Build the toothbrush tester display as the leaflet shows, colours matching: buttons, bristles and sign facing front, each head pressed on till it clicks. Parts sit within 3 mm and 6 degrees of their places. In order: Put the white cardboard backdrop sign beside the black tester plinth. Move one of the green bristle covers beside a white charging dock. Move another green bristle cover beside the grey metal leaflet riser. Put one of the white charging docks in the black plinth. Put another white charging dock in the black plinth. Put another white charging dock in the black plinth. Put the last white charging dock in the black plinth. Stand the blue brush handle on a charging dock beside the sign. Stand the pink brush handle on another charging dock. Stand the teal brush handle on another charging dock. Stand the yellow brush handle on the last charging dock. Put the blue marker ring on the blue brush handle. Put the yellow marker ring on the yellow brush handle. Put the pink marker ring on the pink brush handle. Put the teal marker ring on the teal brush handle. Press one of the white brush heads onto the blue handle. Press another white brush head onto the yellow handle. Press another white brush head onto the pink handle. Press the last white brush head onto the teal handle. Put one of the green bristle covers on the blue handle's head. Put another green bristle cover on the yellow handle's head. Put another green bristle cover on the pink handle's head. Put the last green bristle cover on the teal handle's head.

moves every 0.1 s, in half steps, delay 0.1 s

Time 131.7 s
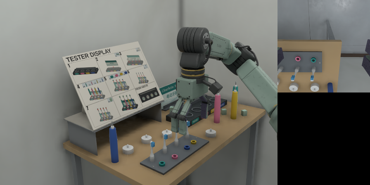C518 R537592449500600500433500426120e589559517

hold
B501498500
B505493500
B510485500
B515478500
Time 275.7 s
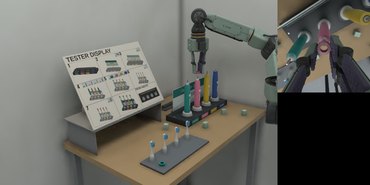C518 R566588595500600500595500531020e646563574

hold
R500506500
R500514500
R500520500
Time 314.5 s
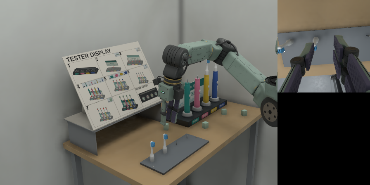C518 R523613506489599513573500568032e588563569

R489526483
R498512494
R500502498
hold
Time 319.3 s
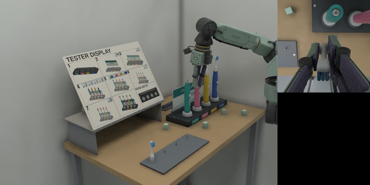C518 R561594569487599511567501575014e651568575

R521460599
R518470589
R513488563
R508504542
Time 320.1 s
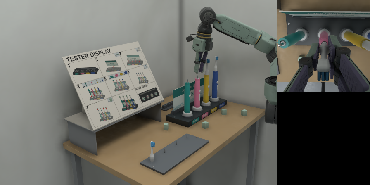C518 R567586595487598511567500574014e653568575

hold
R500506500498500500500e506498498
R500512500498500502500e512496493
R500516500498500502500e516494491
R500518500e514494491
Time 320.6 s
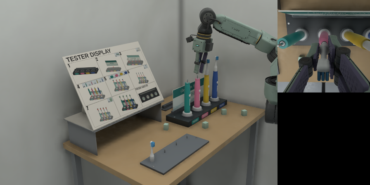C518 R567588595487599511567501574014e654568574

R500518500e510498496
R502516500
R500512500
hold
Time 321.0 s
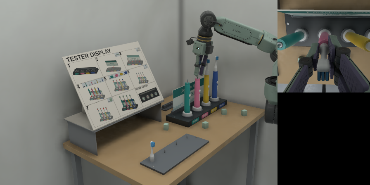C518 R567590595486598511567502574014e656567573

hold
R500502500
hold
R500508500
R500514500
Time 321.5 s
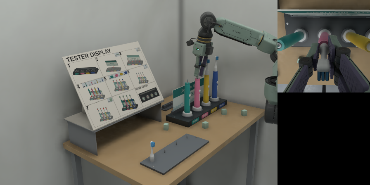C518 R567591595486598510567502574014e656568573

R500518500
R500520502
R500520502
hold
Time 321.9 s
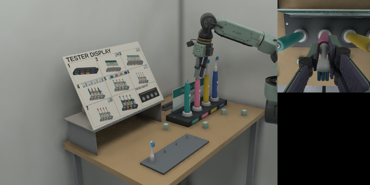C518 R567593595486598511567502574014e657569573

R500506500
R500500502
R500498502
R500494500
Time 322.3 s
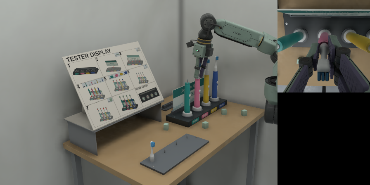C518 R567593595486598510567502574014e657569573

hold
hold
hold
R500502500
R500506500
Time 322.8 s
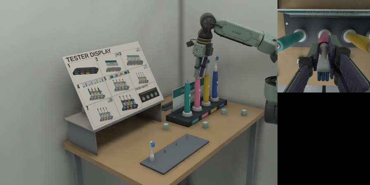C518 R567592595486598510567502574014e657568573

hold
hold
R500502500500500500518
hold
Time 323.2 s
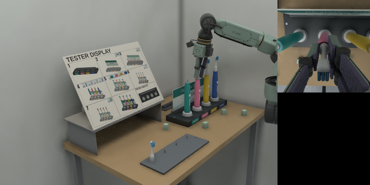C518 R567593595486598510567502574014e657568573

hold
hold
hold
hold
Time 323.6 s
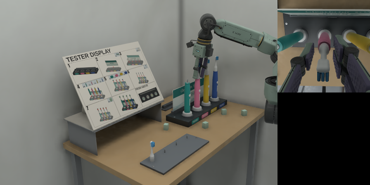C518 R567593595486598510567502574032e657569573

R500496500
R500478500
R500454500
R500424500
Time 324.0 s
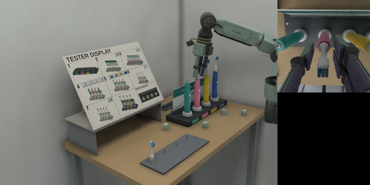C518 R567590595486598510567502574032e657568573

R498406496
R487410475
R472436451500502500500
R458478426
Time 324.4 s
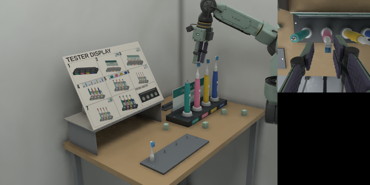C518 R565573592486598510567502574032e652559571

R450516410500502500500
R447538404500502500500
R447544400500502500500e466494506
R447544400500502500500e449512521
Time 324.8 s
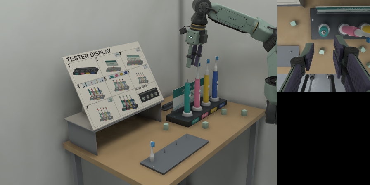C518 R555576574486598511568501573032e646554569

R447542402e441510519
R447542404498502500500e431512519
R447542402e423512516
R447542402500502500500e411518516
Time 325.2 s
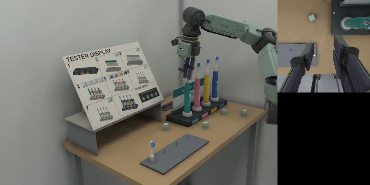C518 R544585554487598511569501572032e635555573

R447542404500502500500e408516509
R447542404e410506498
R447544402e400516495
R447542402500502500500e399510487
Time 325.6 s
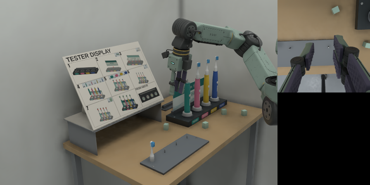C518 R533594534488598512570500571032e616557574

R447542404e393518479
R447540404e395518473
R447542402498502502500e398514463
R447542404e406506455
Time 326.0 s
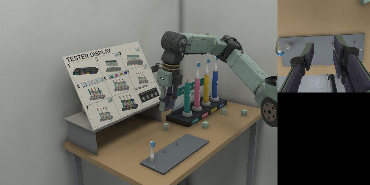C518 R522602514488599512571500571032e593560570

R447542406500502502500e399524451
R452542412500502500500e405532451
R456546420e422524452
R469540445e452514466
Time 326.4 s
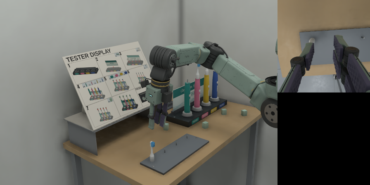C518 R511611495489599513572499569032e573564560

R482534469
R494520490
R498508498
hold
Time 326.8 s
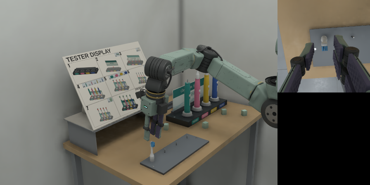C518 R508617489489599513572499569032e565567555

hold
R498512502500492500500
R498526502500486500500
R500554502500488500500
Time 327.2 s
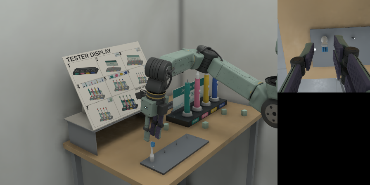C518 R508619489488598512570500572032e566567556

R500572500500494500500
R500578500
R500568500
R500550500
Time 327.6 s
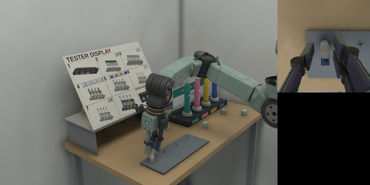C518 R507633489488599512567499574032e564573558

R502534500
R500516500
R500506500
hold
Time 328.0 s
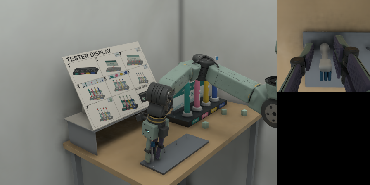C518 R508639489487599512567500574032e564576558

hold
R500498500500498500468
hold
hold
hold
